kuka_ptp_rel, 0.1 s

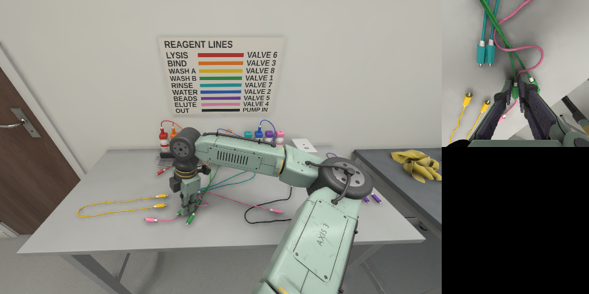R joints 43 97 -80 124 108 -89 -51, 566 160 877, -10 10 -99, -72 -69 0, 13. Torso joints 618. Base. Head 6 36. Camera 243 9 1364, 81 8 -58, 10 -100 0

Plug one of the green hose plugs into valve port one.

PTP_REL {A1 -0.11, A2 0.45, A3 1.25, A4 -0.48, A5 1.06, A6 -0.87, A7 0.02}
GRIP(0.1)
